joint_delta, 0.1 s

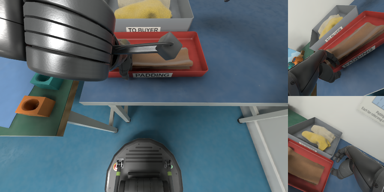R joints 140 51 -78 104 -89 88 -120, 558 -182 972, 0 21 -98, 100 1 0, 26, tips 15 26 124, 24 68 125, 6 67 125, -10 40 66, -21 39 60. L joints 141 29 -94 132 79 -89 103, 453 53 816, 0 0 -100, -100 -1 0, 20, tips 15 -29 124, 24 -65 126, 6 -64 125, -10 -40 66, -21 -39 59. Torso joints 65. Base. Head 0 45. Camera 258 -1 1083, 39 0 -92, 0 -100 0

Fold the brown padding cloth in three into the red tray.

R501499500499500501500499t500499500i500500500m500501500r500500500l501500499 L492500494505488502506501t500500500i500500500m500500500r500500500l500500500 B500500500
